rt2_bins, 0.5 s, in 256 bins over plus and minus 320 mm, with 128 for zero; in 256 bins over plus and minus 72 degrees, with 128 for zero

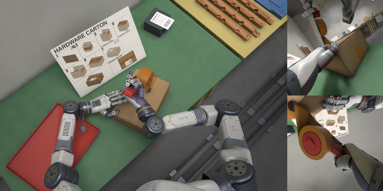R 564 -119 1130, 80 -50 34, 60 67 -43, 0, tips 24 72 95, 20 80 127, 6 36 68, -10 31 64, -15 28 91. L 572 -7 846, -15 -60 -79, 4 79 -61, 37, tips 60 -91 63, 25 -138 103, 3 -148 107, -18 -141 101, -41 -114 95. Base. Camera 140 47 2030, 34 -16 -93, -43 -90 0

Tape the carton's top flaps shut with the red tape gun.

0 110 149 127 124 125 128 255 128 128 128 128 128 128 128 128 128 128 128 128 128 128 128 128 128 128 128 128 128 197 127 129 129 128 129 129 129 132 131 129 129 128 128 128 128 128 128 128
